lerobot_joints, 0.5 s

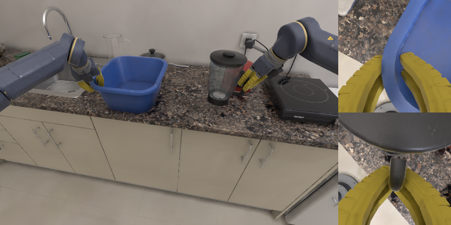R joints 76 65 -66 100 -125 91 -17, 646 -428 181, 40 18 -90, 39 -92 -1, 0. L joints 80 23 -74 64 -145 87 31, 852 179 124, 47 -4 -88, 22 -96 16, 17. Camera 125 -16 547, 74 -15 -65, -19 -98 1
{"right_j1.pos": 76.2, "right_j2.pos": 65.0, "right_j3.pos": -66.2, "right_j4.pos": 99.9, "right_j5.pos": -125.1, "right_j6.pos": 91.2, "right_j7.pos": -16.8, "right_grip.pos": 0, "left_j1.pos": 80.4, "left_j2.pos": 22.9, "left_j3.pos": -74.5, "left_j4.pos": 64.2, "left_j5.pos": -144.7, "left_j6.pos": 87.4, "left_j7.pos": 30.6, "left_grip.pos": 15}

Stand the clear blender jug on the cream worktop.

{"right_j1.pos": 69.8, "right_j2.pos": 65.9, "right_j3.pos": -65.5, "right_j4.pos": 100.8, "right_j5.pos": -125.2, "right_j6.pos": 83.5, "right_j7.pos": -13.6, "right_grip.pos": 0, "left_j1.pos": 80.8, "left_j2.pos": 22.7, "left_j3.pos": -75.0, "left_j4.pos": 63.9, "left_j5.pos": -144.9, "left_j6.pos": 88.1, "left_j7.pos": 30.5, "left_grip.pos": 0}
